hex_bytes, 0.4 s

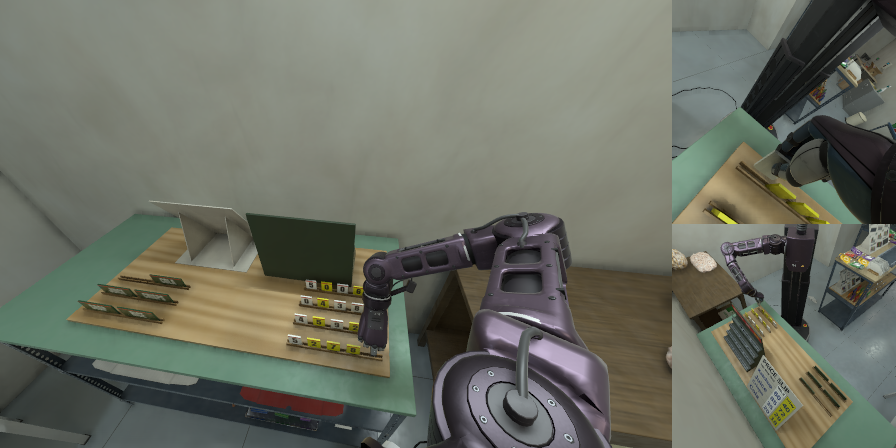R 97 573 248, 1 99 10, -15 10 -98, 0, tips 12 33 104, 20 45 106, 5 46 105, -8 34 51, -17 33 46. Base. Camera 684, 0 63 78, 100 0 0

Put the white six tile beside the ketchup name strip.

7CD7D47798088468A5FFF80080080080080080080080080080380A7DA7F580E7D7800800800
